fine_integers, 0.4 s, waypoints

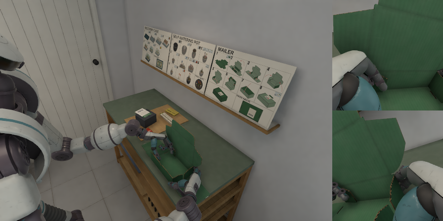R 638 -206 28, 5 85 -53, 100 -1 8, 119, tips 21 -18 148, 29 142 144, 6 137 153. L 644 -41 48, -1 -71 -71, -100 2 0, 44, tips 22 -13 153, 21 -101 154, 9 -54 93. Base. Camera 220 -685 866, 47 69 -55, 83 -56 -1
63812,-20646,2847,-15995,-16618,-9666,11900,2082,-1816,14834,2931,14216,14391,629,13709,15279,64394,-4113,4835,17377,-17767,7259,4420,2188,-1319,15295,2094,-10132,15427,868,-5427,9345,0,0,0

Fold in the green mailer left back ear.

63755,-20598,2645,-15926,-16622,-9515,11900,1684,170,15227,2934,13917,14520,564,11934,15570,64448,-3907,4993,17385,-17756,7261,2961,2187,-2544,15234,2201,-9154,15380,868,-5427,8945,-6,8,0
